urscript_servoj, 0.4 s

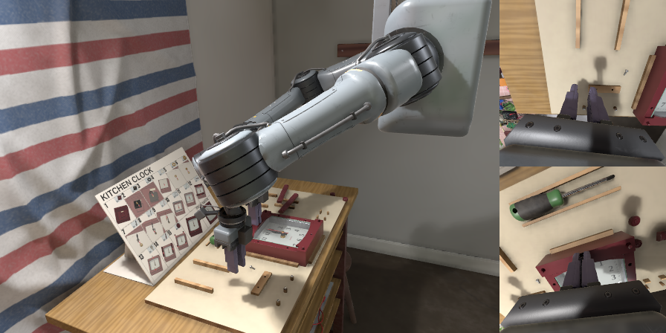R joints 69 5 -101 69 -70 -15 -18, 460 0 80, 0 0 -100, -15 -99 0, 7. L joints 62 54 -89 107 -73 -22 -49, 388 273 115, 0 0 -100, -15 -99 0, 21. Torso joints 730. Base. Camera -9 960 697, 41 -83 -37, -90 -42 -6
servoj([1.2030, 0.0866, -1.7688, 1.2075, -1.2255, -0.2621, -0.3073]) # right
rq_move(237) # right
servoj([1.0752, 0.9397, -1.5595, 1.8718, -1.2687, -0.3889, -0.8517]) # left
rq_move(198) # left
set_torso([0.730])
set_base([0.000, 0.000, 0.0000])

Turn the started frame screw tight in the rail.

servoj([1.1022, 0.1011, -1.5928, 1.1737, -1.3145, -0.4005, 0.5610]) # right
rq_move(255) # right
servoj([1.0749, 0.9393, -1.5597, 1.8706, -1.2680, -0.3892, -0.8525]) # left
